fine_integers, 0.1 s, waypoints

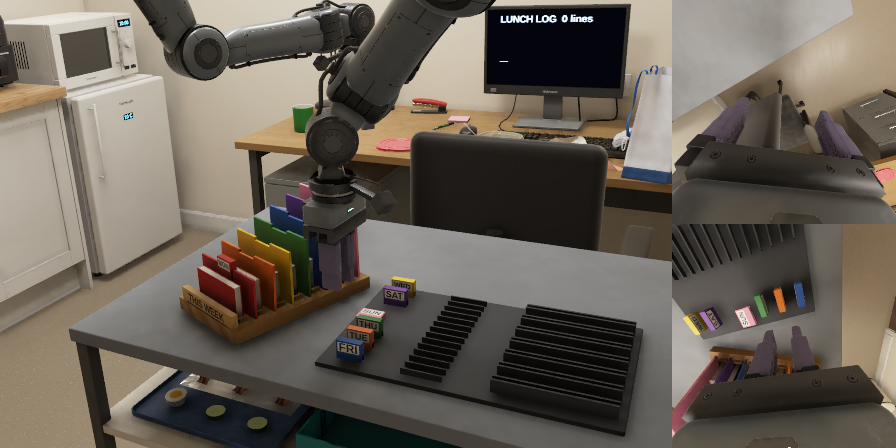R 260 -178 956, 0 0 -100, -82 -57 0, 24. L 555 349 1048, 0 0 -100, 0 100 0, 94. Base. Camera -128 -1056 1410, 38 85 -36, 91 -42 -4
26013,-17821,95630,-27839,14546,-50,2371,55493,34920,104781,3,31409,-16,9400,0,0,0

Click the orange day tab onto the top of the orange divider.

28009,-20317,91665,-28346,13522,-38,2371,55482,34967,104787,3,31415,-1,9400,21,-28,2
